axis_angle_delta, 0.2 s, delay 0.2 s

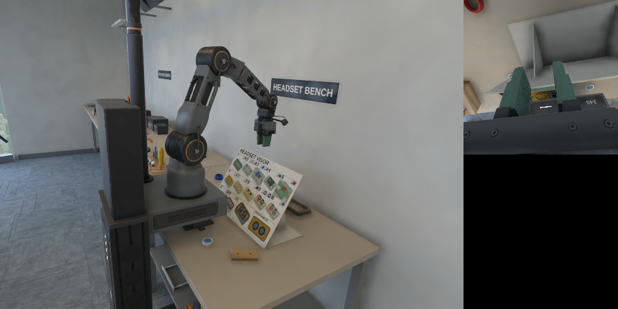R 470 85 308, 1 0 -100, -1 -100 0, 30. Base. Camera -286 -870 610, 50 81 -29, 86 -51 5

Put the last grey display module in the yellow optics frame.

position: 0.3 0.8 0.9; gripper: 4.2
